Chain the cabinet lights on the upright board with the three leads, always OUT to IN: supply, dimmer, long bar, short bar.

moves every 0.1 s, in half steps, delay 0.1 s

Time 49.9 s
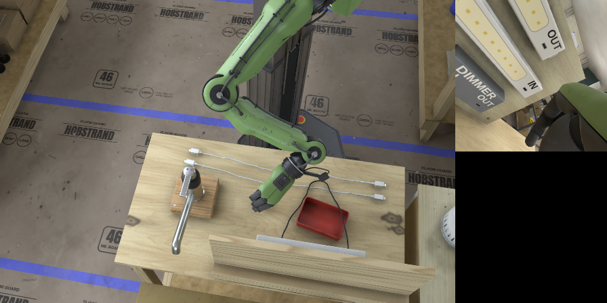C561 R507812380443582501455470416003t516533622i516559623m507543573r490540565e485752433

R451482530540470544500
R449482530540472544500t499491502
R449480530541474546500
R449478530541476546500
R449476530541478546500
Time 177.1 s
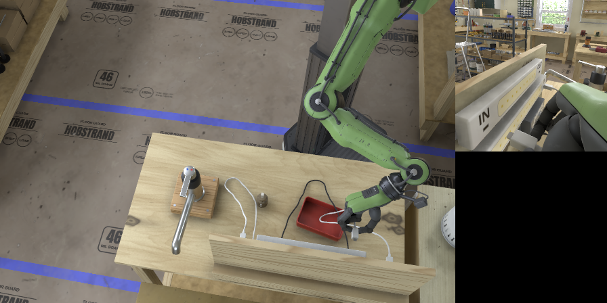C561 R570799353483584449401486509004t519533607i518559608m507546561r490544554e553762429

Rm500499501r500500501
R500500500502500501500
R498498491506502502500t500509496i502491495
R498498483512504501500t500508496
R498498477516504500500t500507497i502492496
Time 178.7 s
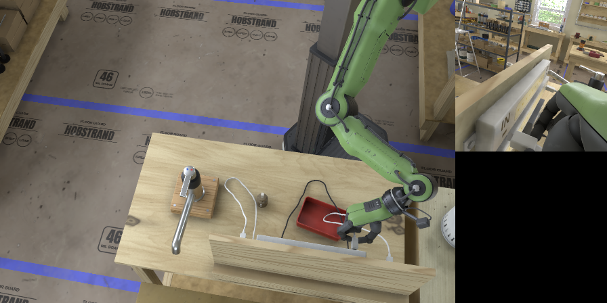C561 R568799346482590461402485510004t519533606i518560608m507545563r490543555e561762423

R500498494
hold
R499498496500500500500
R499500496t500507497i501493496
R500500494t500506498
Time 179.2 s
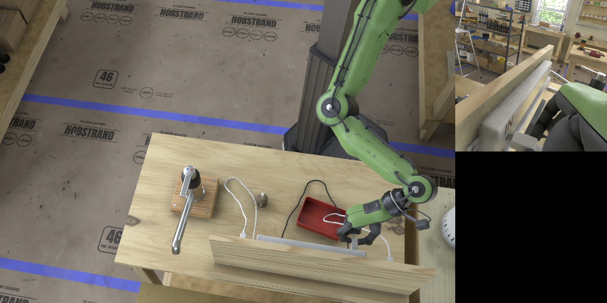C561 R568798345482591461402485510004t519533606i518560608m507545563r490543555e561761423

R502500494501502498500t501507497i501492496
R502500494501504498500t502509496i502491495
R502500494501504498500t502510495i502490494
Rt502511495i502489494
Rt502513494i502488493
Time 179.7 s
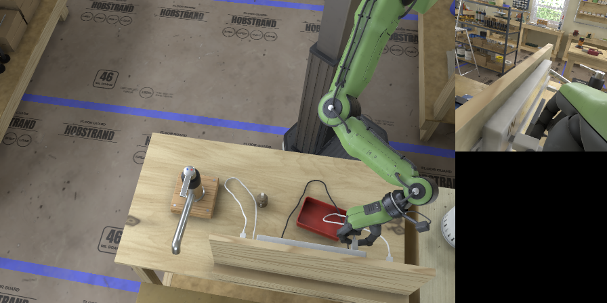C561 R568798344483591462402486512004t518533607i518559608m507545563r490543555e562761422

hold
hold
R499502502499498502500
R498502506499494504500
R498500506t502511495i502490495
R497500505t501507497i501493497
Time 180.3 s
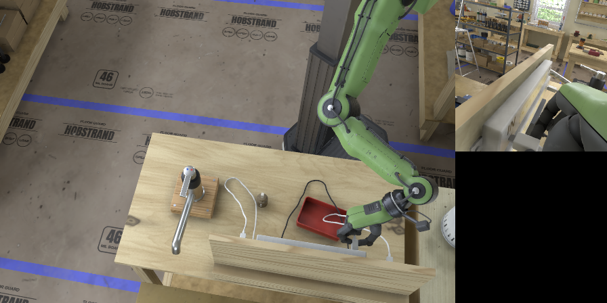C561 R568798345483590461402485510004t518533607i518559608m507545563r490543555e561761423

Rt501505497i501495497
hold
R502498501
Ri501495498
hold
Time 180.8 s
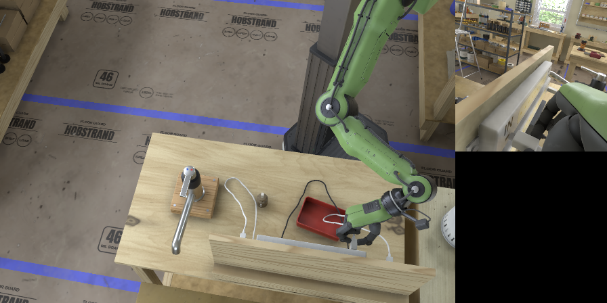C561 R568798345482590461402485510005t519533607i518559607m507545563r490543555e561761423

hold
hold
R502502501
R502502499
R501502496
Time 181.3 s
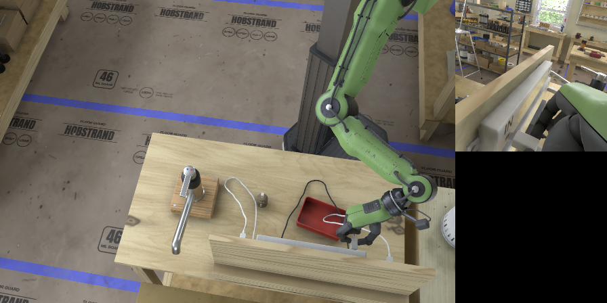C561 R568798345482590461402485510005t519533606i518559608m507545563r490543555e561761423

R501500496502500499500
R501500496
R499500496t500506497i501494497
Rt500507497i501493497
R499500496t501509496i502491496
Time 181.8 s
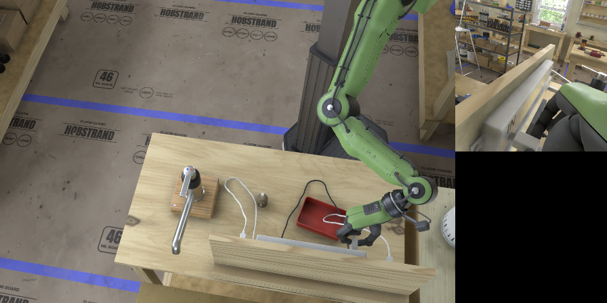C561 R568799345483591462402485510004t519533606i518560608m507545563r490543555e562761423

R500498494499502498500t501510495i502490495
R500496494499506498500t501511494i502489494
Rt502512494i502488493
hold
hold
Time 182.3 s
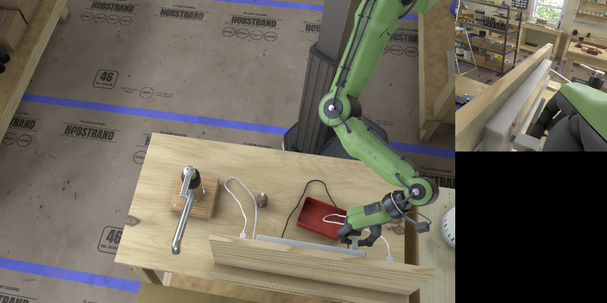C561 R568798344483591462402486512004t518533606i518560608m507545563r490543555e562761422

hold
R499500496
hold
hold
hold
